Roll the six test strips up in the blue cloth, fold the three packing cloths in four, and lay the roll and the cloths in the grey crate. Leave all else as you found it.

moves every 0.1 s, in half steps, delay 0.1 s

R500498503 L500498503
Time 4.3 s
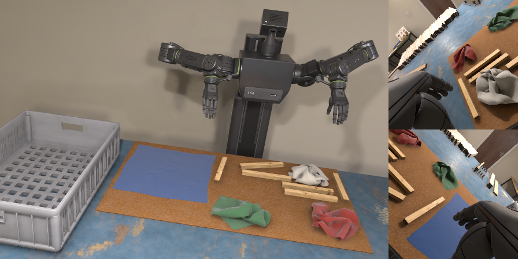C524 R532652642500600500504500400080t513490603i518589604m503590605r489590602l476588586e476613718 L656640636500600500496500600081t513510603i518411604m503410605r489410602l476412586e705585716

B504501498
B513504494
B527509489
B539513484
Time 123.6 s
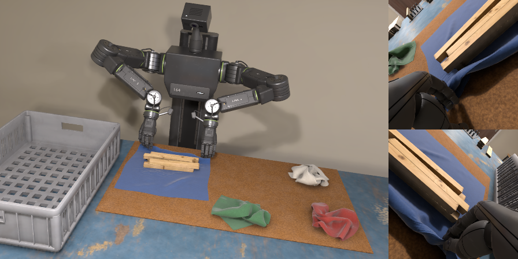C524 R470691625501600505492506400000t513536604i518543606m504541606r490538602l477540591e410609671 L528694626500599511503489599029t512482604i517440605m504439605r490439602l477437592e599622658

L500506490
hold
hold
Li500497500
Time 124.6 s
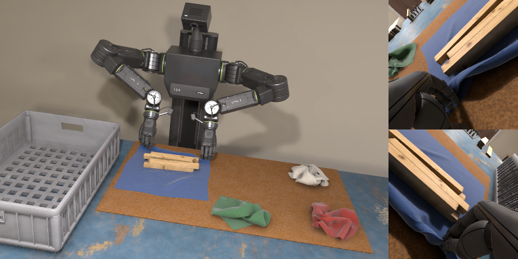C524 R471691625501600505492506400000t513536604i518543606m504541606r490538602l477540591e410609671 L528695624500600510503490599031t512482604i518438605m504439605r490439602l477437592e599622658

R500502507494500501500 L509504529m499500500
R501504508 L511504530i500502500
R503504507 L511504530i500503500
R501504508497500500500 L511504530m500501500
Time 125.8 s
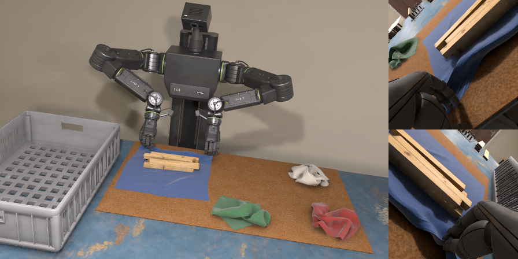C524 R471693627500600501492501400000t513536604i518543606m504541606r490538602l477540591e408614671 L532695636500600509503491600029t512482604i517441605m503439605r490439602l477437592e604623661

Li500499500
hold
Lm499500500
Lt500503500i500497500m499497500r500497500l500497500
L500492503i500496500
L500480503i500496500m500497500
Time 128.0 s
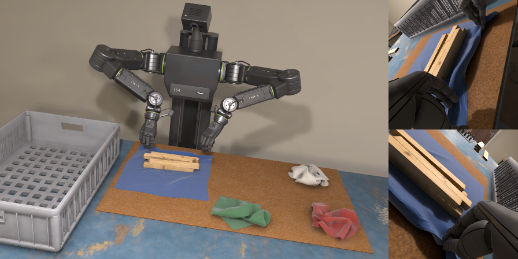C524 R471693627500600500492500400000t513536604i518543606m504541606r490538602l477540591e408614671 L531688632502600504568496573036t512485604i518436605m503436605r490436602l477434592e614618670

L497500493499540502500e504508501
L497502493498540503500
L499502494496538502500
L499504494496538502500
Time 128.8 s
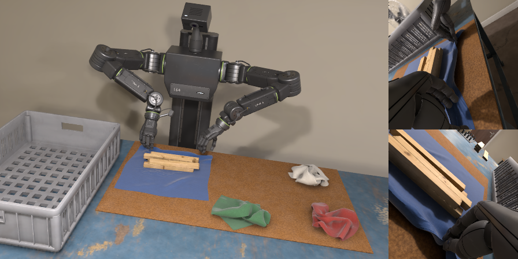C524 R471693627500600500492500400000t513536604i518543606m504541606r490538602l477540591e408614671 L531690629501600501593499536036t512485604i518436605m503436605r490436602l477434592e614620670

L498520499497518500500
L498526499497512500500
L499528502
L500524503
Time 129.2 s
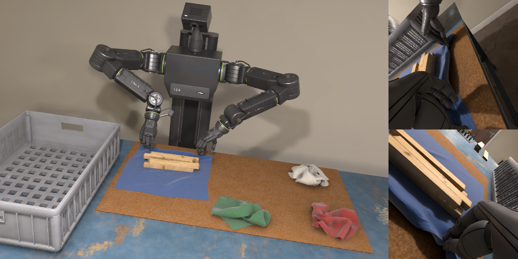C524 R471693627500600500492500400000t513536604i518543606m504541606r490538602l477540591e408614671 L530693629500600500597500524036t512485604i518436605m503436605r490436602l477434592e613623668

hold
L500506503
hold
Lt501500500
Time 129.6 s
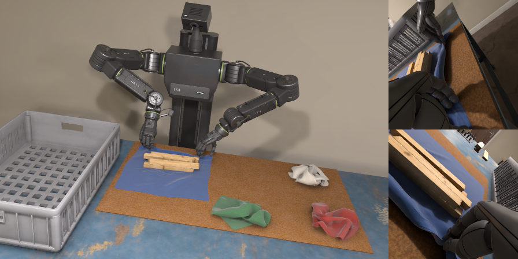C524 R471693628500600500492500400000t513536604i518543606m504541606r490538602l477540591e408614671 L530695629500600499597500523036t512485604i517436605m503437605r490436602l477434592e612624668

hold
Lt501497500i500503500m500502500r500503500l500502500
Lt501495500i500505500m500505500r500505500l500504500
L499504502r500505500
Lt500496500i500505500m500505500r500505500l500504500
Lt500496500i500506500m500505500r500505500l500505500
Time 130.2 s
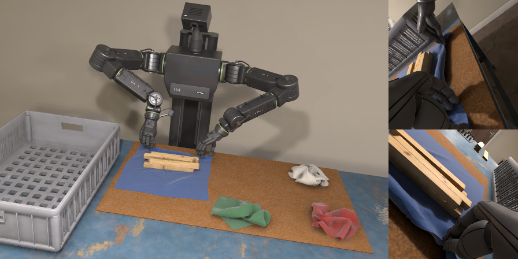C524 R471693628500600500492500400000t513536604i518543606m504541606r490538602l477540591e408614671 L530695629500600499597500523030t513482604i517438605m503441605r490441602l477438592e612624668

Lt500496500m500505500r500505500
Lt500496500i500507500m500505500r500505500l500505500
Lt500495500i500502499m500505500r500505500l500506500
Lt500495500m500505500r500505500l500506500
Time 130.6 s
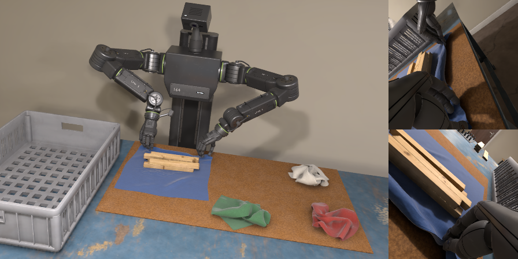C524 R471693628500600500492500400000t513536604i518543606m504541606r490538602l477540591e408614671 L530695629499600499597501523022t513478605i517440606m503447605r490447602l476444592e612624668

Lt500495500m500505500r500505500l500506500
Lt500495500m500505500r500505500l500506500
Lt500495500i500499500m500505500r500505500l501506500
Lt500494500m500505500r500506500l501506500
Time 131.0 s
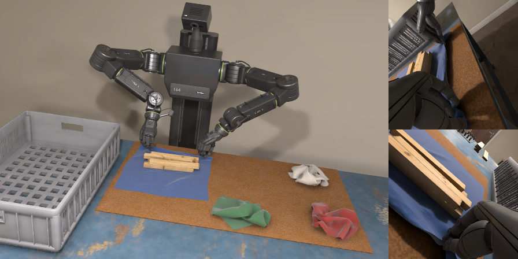C524 R471693628500600500492500400000t513536604i518543606m504541606r490538602l477540591e408614671 L530695629500600499597500523015t513475605i517442605m503452605r490453603l476452592e612624668

Lt500493500m500506500r500506500l500506500
Lt500498499m500506500r500506500l500506500
Lt500498499m500506500r500505499
Lt500490498i500502500m500501499r500496499l501495499
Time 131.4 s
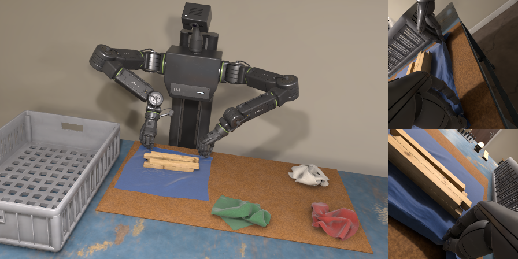C524 R471693628500600500492500400000t513536604i518543606m504541606r490538602l477540591e408614671 L530695629500600499597500523011t513474605i517441605m503459606r489460603l476459592e612624668

Lt501485496i500504499m501501498
Lt501484495i500505499
hold
L499504502m500503499
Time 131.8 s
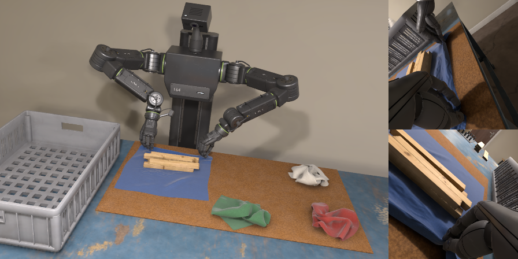C524 R471693628500600500492500400000t513536604i518543606m504541606r490538602l477540591e408614671 L530696629500600499597500523001t513465604i517445604m504458605r490455602l477453591e612624668

Le492496494
L496502502
hold
hold
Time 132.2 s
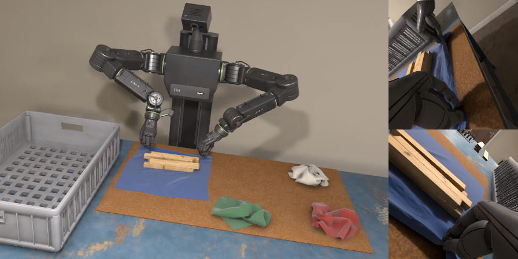C524 R471693628500600500492500400000t513536604i518543606m504541606r490538602l477540591e408614671 L530696629500600499597500523000t514464603i517446604m503459604r490455602l477453591e612623667

L497502500
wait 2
L496502502t500493498
hold
L496502502
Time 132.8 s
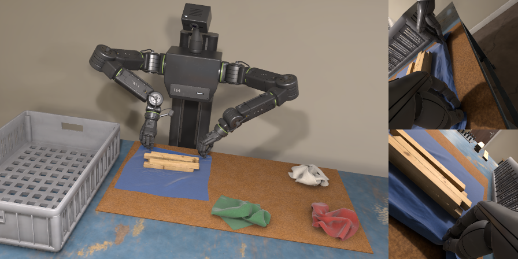C524 R471693628500600500492500400000t513536604i518543606m504541606r490538602l477540591e408614671 L529696628500600499597500523000t514463603i517446604m503459604r490455602l477453591e611623667

hold
L496502502
hold
L496502502
hold
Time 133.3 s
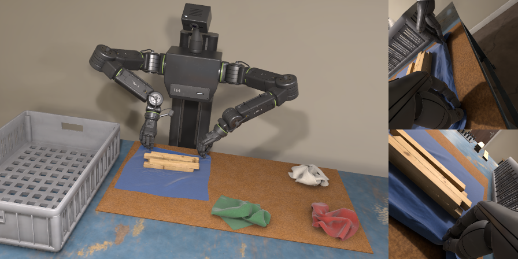C524 R471693628500600500492500400000t513536604i518543606m504541606r490538602l477540591e408614671 L529696628500600499597500523000t515462603i517447604m503459604r490455602l477453591e611623667

L496502502
Ll500501500
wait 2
R498496499502500501500t505535478i497478488m501489493 L499494502t499493497i500501500m500502499
R500492497504500501500t504531482i497480490m500490494 L498486499t500486493i500504499m500504498
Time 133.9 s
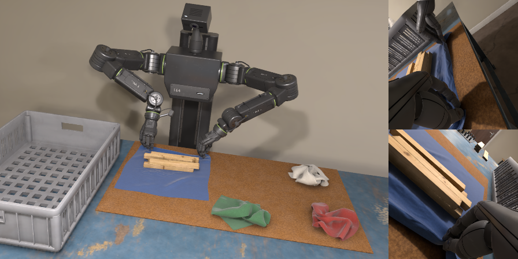C524 R471693628500600500492500400000t513536604i518543606m504541606r490538602l477540591e408614671 L528696628500600499597500523000t515461603i517447604m503460604r490455602l477454591e610623666

R499486494506500499500t504528484i497482491m501491495 L497478498t500486493i500505499
R501484496506500499500t504526486i498483492 L497472498
R498484496506500499500t503525487m500492495 L497472498r500501500
R499486494506500499500t503524488i498484493m501492496 L497472498t500493497m501502500
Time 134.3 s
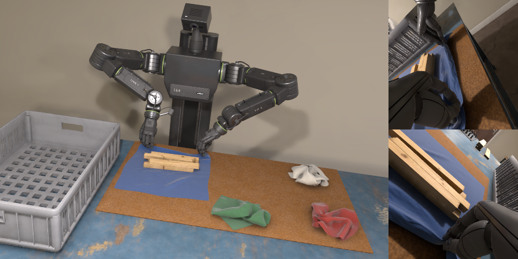C524 R471691627500600503492503400000t512536604i518543606m502541605r490538602l477540591e408613671 L528692628500600500597500523000t515454599i518447604m503463603r489455602l477454591e611622667

R499488494506500499500t503523489m502493496 L498474499
R500490497t503522489i499485493 L498478499
R498494499503500500500t504522490m502493497 L498486499i499507498m500502499l500501500
Lt500493496r500501500
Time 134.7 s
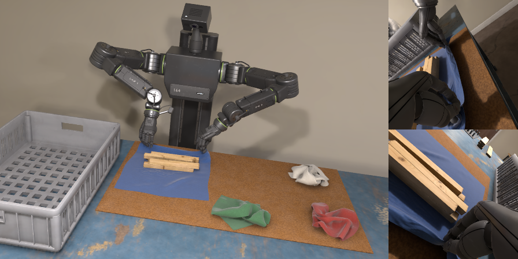C524 R471690626501600506492506401000t512536604i517543606m502540605r490538602l477540591e408612672 L528688627500600500597500523000t515453600i518446604m504463604r489456602l477454591e611621667

Lm500503499
Li500507498
Rt503521490
hold
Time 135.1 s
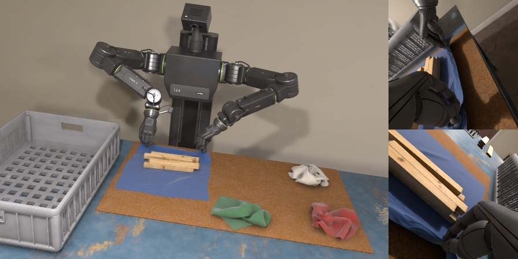C524 R471689625501600507492507401000t512536604i518544606m502540606r490538602l477540591e408611672 L528688627500600500597500523000t515453600i517446604m504465603r489457602l477455591e611620667

hold
Rm502493496 L499498504
L498498503
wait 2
R500492500503500500500 L498490499503500500500
R501486496507500500500e507484497 L499480494507500500500
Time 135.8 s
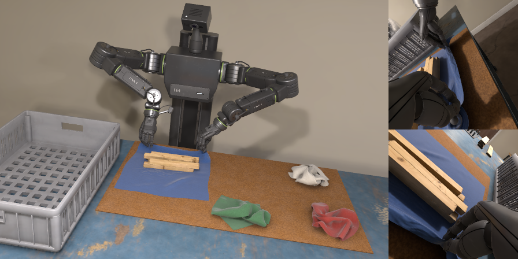C524 R471690625501600507492507401000t512536604i518544606m502540606r490538602l477540591e408611672 L527688627500600500597500523000t515453600i517446604m504465603r489457602l477455591e611620667

R499480492510500500500 L498470489510500500500
R498478489512500501500 L499468484513500499500
R498478486513500499500 L497468480513500499500
R499478484516500499500 L496470475516500499500
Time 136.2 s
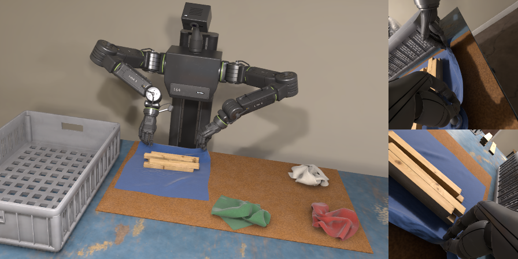C524 R470687624501599512492512401000t512536604i518544606m502541606r490538602l477540591e409609672 L527684625500600505597499523000t515453600i517446604m504465603r490457602l477455591e610619666

R498480479516500499500 L495472472516500499500
R499482477517500500500 L498476469516500499500
R497484476517500500500 L496480468516500499500
R497484476518500498500 L497484466516500499500
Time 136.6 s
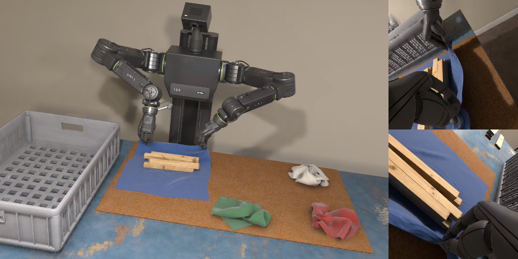C524 R470684621501598521492521403000t512536604i518544606m502541606r490538602l477540591e410607671 L527679621501599514597496523000t515453600i517446604m504465603r489457602l477455591e606619663

R498488474517500497500e518500488 L495486465516500499500
R498490474517500497500 L497488463516500499500
R497492473518500498500 L497490463516500499500
R497494473518500498500 L497494463514500498500e457504474
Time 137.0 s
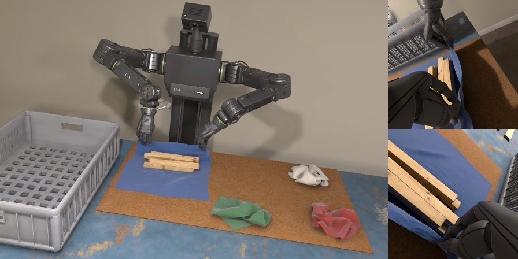C524 R470681617503595532492532405000t512537604i518544606m502541606r490538602l477540591e413607669 L526677615502597524597493522000t515453600i517446604m504465603r490457602l477455591e600620659

R497498473517500500500 L497498463514500498500e454506475
R497500473516500499500i498485493 L497506463513500499500e451512473
R498502474516500499500 L498510464513500499500
R500504473514500498500 L497512466513500499500
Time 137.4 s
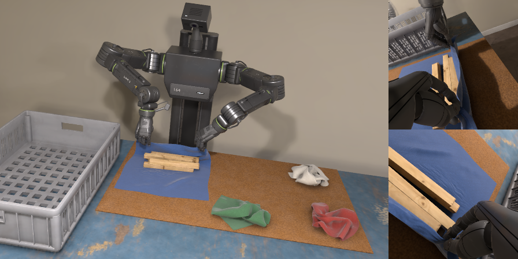C524 R469681612503591542493542409000t512537604i518544606m502541606r490538602l477540591e417609666 L526676608503595532597490521000t515453600i517446604m504465603r489457602l477455591e593622654

R498506474513500499500 L497516466511500498500
R498508474513500499500t503520491 L498518469513498499500
R497508476516500499500 L498522469511498498500
R498510479516500499500 L498522472511500498500
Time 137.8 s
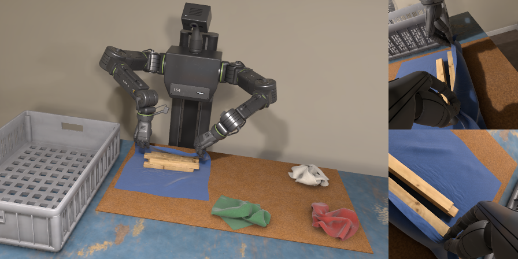C524 R469682607504587549493550413000t512537604i518545606m501541606r490538602l477540591e421613663 L525679602503592540597488521000t515453600i517446604m504465603r490457602l477455591e584625650

R497508483513500499500 L498522479511500498500e435524481
R498506489508500499500e521514491 L499516484e442514486
L499508492e461508489
Le479504495
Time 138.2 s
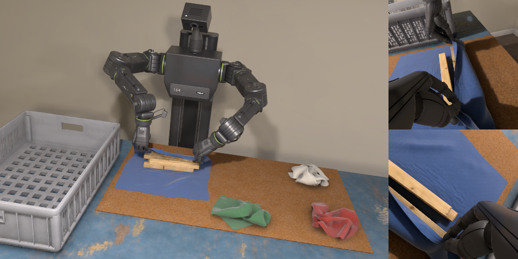C524 R469683604505582557493557418000t512537604i518545606m501541606r490538602l477540591e426617660 L525683597504589546597486520000t515453600i517446604m504465603r490457602l477455591e575629647

hold
L499498504500500500500
hold
hold
hold
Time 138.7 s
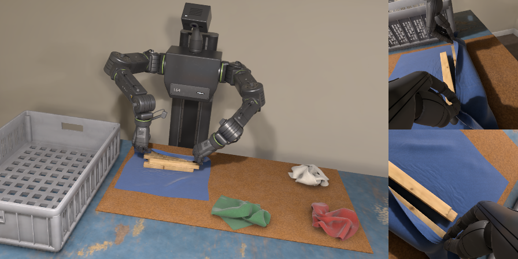C524 R469683604505582557494557418000t512537604i518545606m501541606r490538602l477540591e427617660 L525683597504588546597486520000t515453600i517446604m504465603r490457602l477455591e573629647

R500500503 L501498506
R501500506 L501498508 B502500500
R502500511 L502498514 B505500500
R502498518 L503500520 B508500500
R503500524 L504500525 B510500499
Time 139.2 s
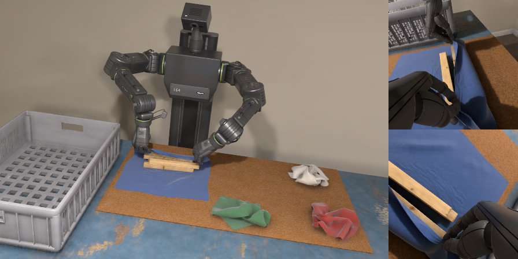C524 R469683604505582557494557418000t512537604i518545606m501541606r490538602l477540591e426617659 L525683597504589546597486520000t515453600i517446604m504465603r489457602l477455591e574629646

R504498530 L505498531 B513499499
R505498535502498501500 L505498535 B514499499
R505498535 L506498536e535484513 B515499500
R506500536e489486509 L505498538 B515500499
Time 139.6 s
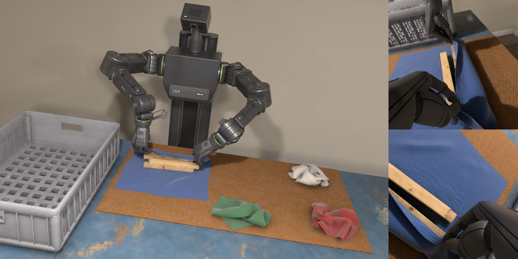C524 R469684603505582557493557418000t512537604i518545606m501541606r490538602l477540591e422615656 L525683596504589546597485520000t515453600i517446604m504465603r490457602l477455591e580627643

R506498536500500500500e486488510 L506498536 B515500499
R506498533e488492506 L506498533 B513500499
R504498530e492494504 L504498530 B511499500
R501498523e495496504 L503496524 B508500500
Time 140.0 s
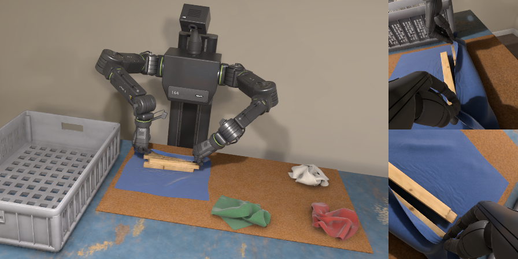C524 R469684603504582557494557418000t512537604i518545606m501541606r490538602l477540591e419613652 L525683596504588546597486519000t515453600i517446604m504465603r490457602l477455591e585624639

R501498516 L503496517 B505500500
hold
L501500506
hold
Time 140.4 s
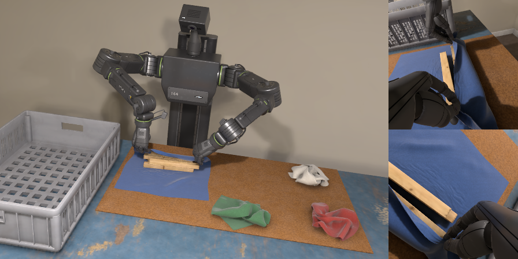C524 R469684603505582557493557418000t512537604i518545606m501541606r490538602l477540591e418612650 L525683597504588546597486519000t515453600i517446604m504465603r489457602l477455591e588624638

hold
hold
hold
R500500500506500499500 L501500496496500499500
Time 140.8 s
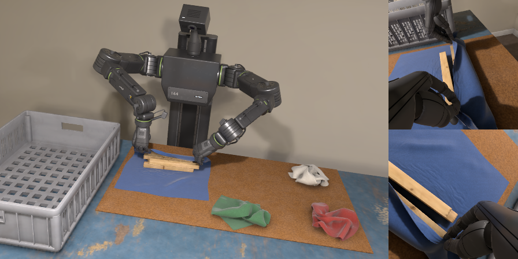C524 R469684603505582557494557418000t512537604i518545606m501541606r490538602l477540591e418612650 L525683597504588547597486519000t515453600i517446604m504465603r489457602l477455591e587624638

R500500497510500500500 L500500490492500501500
R499502494513500499500 L500502486489500502500
R497502493516500499500e524508487 L500504483489500502500
R497500493513500499500 L502504484488500499500
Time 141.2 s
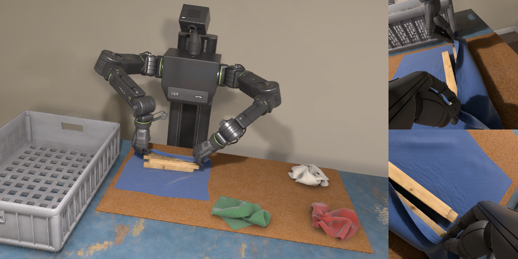C524 R469684603505579562494562422000t512537604i518545606m501541606r490538602l477540591e419614649 L525684595503590543597487520000t515453600i517446604m504465603r489457602l477455591e587624638

R498500496511500498500e525498489 L500502486490500500500
L500500493493500500500
R500498500503500500500 L500498497
hold
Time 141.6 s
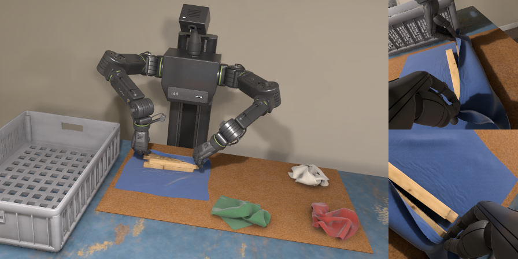C524 R469684602506574567494567426000t512537604i518545606m501541606r490538602l477540591e423613648 L525684592503592538597488521000t515453600i517446604m504465603r489457602l477455591e587624638

R499498502
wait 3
R500498503t503516493i499487495m502495497r499502501l499502501
R499496504t501501498i500499499m501505499r499508501l497511502
R501494506t500484501i500514501m501517500r498521501l498520501
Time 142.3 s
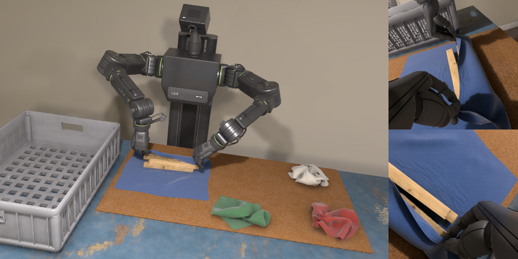C524 R469684602505574567494567426000t512537604i518545606m502542606r489540602l477541592e423613648 L525684592503593538597488521000t515453600i517446604m504465603r490457602l477455591e587624638

R500492507t500478501i499517500m500519500r499521500l500520500
R500492507t500479501i499517499m501515500r501514500
R499492509t500489499i500508498m501509499r502508499l501507499
R500492510t500496500l501504499
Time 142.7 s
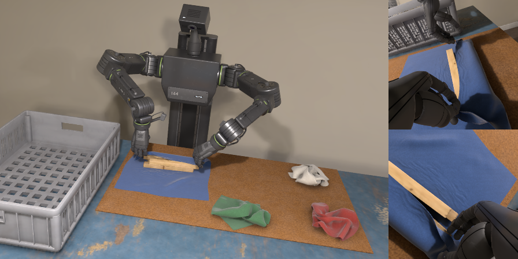C524 R469683602505574567494567426032t512517605i517562606m503561606r489561603l476562593e422613648 L525684592503593538597488521000t515453600i517446604m504465603r489457602l477455591e587624638

R501492508
R500492507
R500494507
R500494507
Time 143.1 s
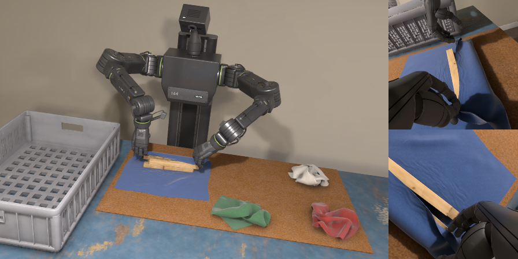C524 R469682604505574567494567426037t512514605i518563605m503564605r490564602l476565592e422612649 L525684592503593538597488521000t515453599i517446604m504465603r489457602l477455591e587624638

Re507490500
R499494504
Re513484499
hold
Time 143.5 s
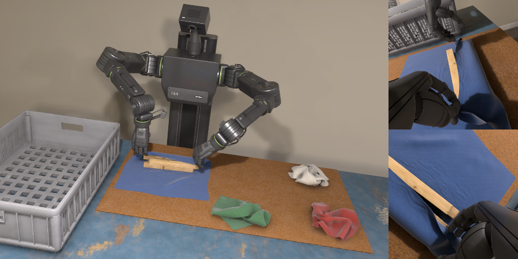C524 R469681604505574567494567426037t512514605i518563605m503564605r490564602l476565592e422610649 L525684592503593538597488521000t515453599i517446604m504465603r489457602l477455591e587624638

R500498503
hold
hold
R498494506490500500500
R499490509482500502500
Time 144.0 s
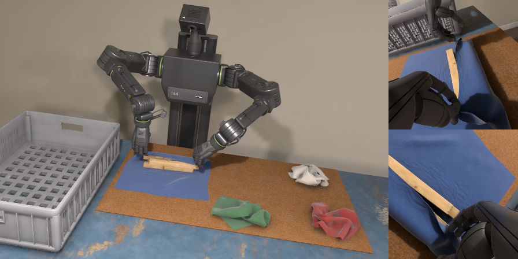C524 R469681604505574567494567426037t512514605i518563605m503564605r490564602l476565592e423608649 L525684592503593538597488521000t515453599i517446604m504465603r490457602l477455591e587624638

R499484512472500502500
R500482514466500503500
R500480514462500502500e468470529
R498480516462500502500e466480527
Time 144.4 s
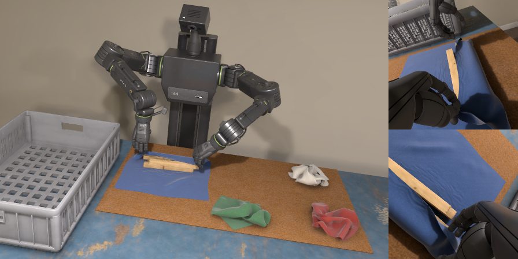C524 R469679605504583556493556417037t512514605i518563605m503564605r490564602l476565592e419604653 L525684592503593538597488521000t515453599i517446604m504465603r489457602l477455591e587624638

R500480514463500503500e469482527
R500482514466500503500
R501486513472500502500
R500490510477500501500e484496513
